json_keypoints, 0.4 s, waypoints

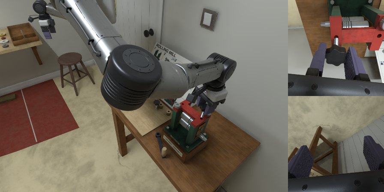R 392 -400 289, 0 0 -100, 0 -100 0, 94. L -399 406 304, 0 0 -100, 29 -96 0, 36. Base. Camera -116 827 767, -9 -73 -67, -99 11 0
{"right": {"points": [391.8, -399.7, 408.5, 391.8, -342.7, 288.5, 391.7, -456.7, 288.5]}, "left": {"points": [-398.9, 405.8, 424.4, -390.6, 379.4, 304.3, -406.9, 432.9, 304.5]}, "base": [0.0, 0.0, 0.000]}

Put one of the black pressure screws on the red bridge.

{"right": {"points": [391.7, -399.7, 408.5, 391.7, -342.7, 288.5, 391.7, -456.7, 288.5]}, "left": {"points": [-399.0, 402.0, 398.5, -396.4, 395.3, 278.3, -402.4, 414.6, 278.8]}, "base": [0.1, 0.0, 0.000]}
